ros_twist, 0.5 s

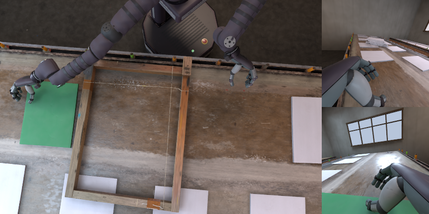R -27 -1098 823, 31 -69 -66, -77 -59 25, 40, tips 15 15 140, 21 69 140, 4 70 141, -13 70 136, -28 73 121. L 631 -230 927, 55 -45 -70, -71 -70 -10, 52, tips 15 -8 140, 21 -75 140, 4 -75 140, -13 -76 136, -28 -79 121. Camera 605 -678 2051, -12 8 -99, 64 77 -1

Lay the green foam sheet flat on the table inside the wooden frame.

right_twist: {linear: {x: 0.040, y: 0.050, z: -0.010}, angular: {x: 0.29, y: -0.29, z: -0.07}}
right_gripper: {position: 0.040}
right_thumb: {thumb_x: -0.002, thumb_y: 0.000, thumb_z: -0.001}
right_index: {index_x: 0.000, index_y: 0.000, index_z: 0.000}
right_middle: {middle_x: 0.000, middle_y: 0.000, middle_z: 0.000}
right_ring: {ring_x: 0.000, ring_y: 0.000, ring_z: 0.000}
right_little: {little_x: 0.000, little_y: 0.000, little_z: 0.000}
left_twist: {linear: {x: 0.000, y: 0.001, z: 0.000}, angular: {x: 0.00, y: 0.00, z: 0.00}}
left_gripper: {position: 0.053}
left_thumb: {thumb_x: 0.000, thumb_y: 0.000, thumb_z: 0.000}
left_index: {index_x: 0.000, index_y: 0.000, index_z: 0.000}
left_middle: {middle_x: 0.000, middle_y: 0.000, middle_z: 0.000}
left_ring: {ring_x: 0.000, ring_y: 0.000, ring_z: 0.000}
left_little: {little_x: 0.000, little_y: 0.000, little_z: 0.000}
